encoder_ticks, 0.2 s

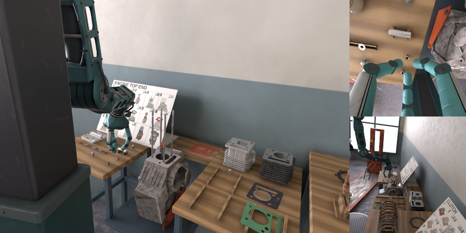R joints -4 3 78 34 -57 120, 428 76 61, 0 0 -100, -63 -78 0, 24, tips 0 -20 153, 18 10 153, -17 10 153. Torso joints 831. Base. Camera -346 -300 485, 93 17 -32, 19 -98 4
2004,2082,2937,2438,1403,3414,24,0,-20,153,18,10,153,-17,10,153,831,0,0,2048

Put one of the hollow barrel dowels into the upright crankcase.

2003,2078,2945,2436,1402,3416,24,0,-20,153,18,10,153,-17,10,153,831,0,0,2047
